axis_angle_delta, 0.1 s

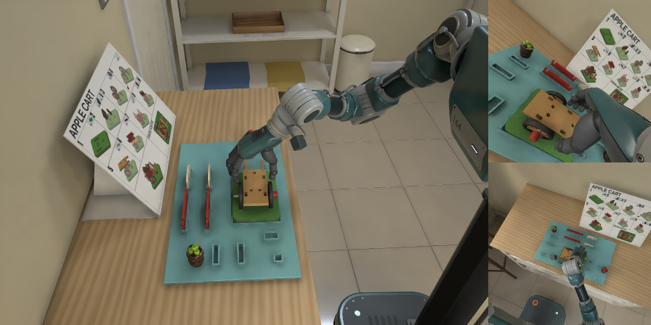R 492 -119 70, 1 1 -100, 100 3 1, 72, tips 15 3 124, 21 90 126, 4 90 125, -13 90 121, -27 92 108. Base. Camera 504 584 750, 1 -74 -67, -100 0 -2

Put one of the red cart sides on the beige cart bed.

position: -0.1 0.0 1.1; gripper: 7.2; thumb: 0.0 0.0 0.0; index: 0.0 0.0 0.0; middle: 0.0 0.0 0.0; ring: 0.0 0.0 0.0; little: 0.0 0.0 0.0
